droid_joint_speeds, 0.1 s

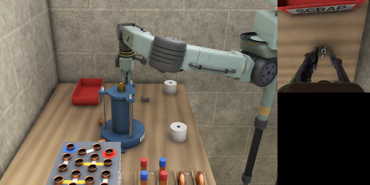R joints -33 106 92 104 -105 -84 -69, 689 -166 34, 0 0 -100, -2 -100 0, 34. Torso joints 618. Base. Camera 563 933 568, 6 -89 -45, -100 -7 0

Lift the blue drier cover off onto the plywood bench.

[-0.33, 0.24, -0.34, -0.02, -0.32, -0.25, 0.18, 0.63, -0.003, 0.000, 0.000, 0.00]
